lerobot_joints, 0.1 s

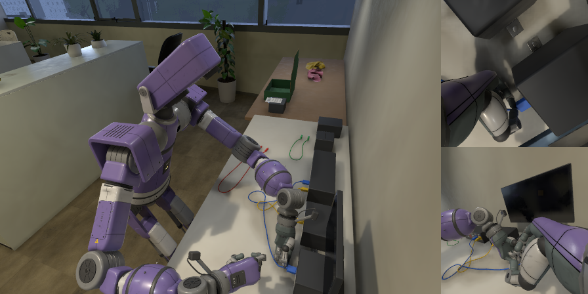R joints 28 51 4 99 111 -63 -7, 460 -242 140, -10 79 -60, 94 28 21, 9, tips 17 30 107, 18 64 108, 6 44 74, -10 40 67. L joints 83 -1 -65 52 76 -64 131, 561 -190 37, 0 -95 -32, -1 -32 95, 0, tips 17 -38 106, 20 -54 108, 7 -43 67, -10 -41 60. Torso joints 446. Base. Camera 574 -650 817, -33 75 -57, 93 36 -6
{"right_j1.pos": 27.8, "right_j2.pos": 50.9, "right_j3.pos": 3.8, "right_j4.pos": 99.5, "right_j5.pos": 110.6, "right_j6.pos": -62.6, "right_j7.pos": -7.5, "right_grip.pos": 9, "right_thumb_x.pos": 17.1, "right_thumb_y.pos": 29.7, "right_thumb_z.pos": 106.6, "right_index_x.pos": 17.6, "right_index_y.pos": 63.8, "right_index_z.pos": 108.0, "right_middle_x.pos": 6.3, "right_middle_y.pos": 43.7, "right_middle_z.pos": 74.1, "right_ring_x.pos": -10.2, "right_ring_y.pos": 40.2, "right_ring_z.pos": 66.5, "left_j1.pos": 83.4, "left_j2.pos": -1.5, "left_j3.pos": -65.4, "left_j4.pos": 52.5, "left_j5.pos": 75.6, "left_j6.pos": -64.1, "left_j7.pos": 131.1, "left_grip.pos": 0, "left_thumb_x.pos": 17.2, "left_thumb_y.pos": -37.9, "left_thumb_z.pos": 105.8, "left_index_x.pos": 19.7, "left_index_y.pos": -54.3, "left_index_z.pos": 107.8, "left_middle_x.pos": 6.8, "left_middle_y.pos": -43.0, "left_middle_z.pos": 67.0, "left_ring_x.pos": -10.1, "left_ring_y.pos": -40.9, "left_ring_z.pos": 59.7, "t1.pos": 446.5, "forward.pos": 0.0, "left.pos": 0.0, "turn_left.pos": 0.0}

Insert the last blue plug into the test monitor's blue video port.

{"right_j1.pos": 27.9, "right_j2.pos": 50.9, "right_j3.pos": 3.8, "right_j4.pos": 99.4, "right_j5.pos": 110.6, "right_j6.pos": -62.6, "right_j7.pos": -7.5, "right_grip.pos": 9, "right_thumb_x.pos": 17.2, "right_thumb_y.pos": 29.7, "right_thumb_z.pos": 106.6, "right_index_x.pos": 17.5, "right_index_y.pos": 63.5, "right_index_z.pos": 107.9, "right_middle_x.pos": 6.2, "right_middle_y.pos": 43.7, "right_middle_z.pos": 74.3, "right_ring_x.pos": -10.2, "right_ring_y.pos": 40.2, "right_ring_z.pos": 66.7, "left_j1.pos": 83.4, "left_j2.pos": -1.3, "left_j3.pos": -65.4, "left_j4.pos": 52.5, "left_j5.pos": 75.6, "left_j6.pos": -64.1, "left_j7.pos": 131.1, "left_grip.pos": 11, "left_thumb_x.pos": 17.2, "left_thumb_y.pos": -27.9, "left_thumb_z.pos": 108.8, "left_index_x.pos": 17.7, "left_index_y.pos": -66.3, "left_index_z.pos": 107.8, "left_middle_x.pos": 5.8, "left_middle_y.pos": -43.0, "left_middle_z.pos": 73.0, "left_ring_x.pos": -10.1, "left_ring_y.pos": -39.9, "left_ring_z.pos": 65.7, "t1.pos": 446.5, "forward.pos": 0.0, "left.pos": 0.0, "turn_left.pos": 0.0}
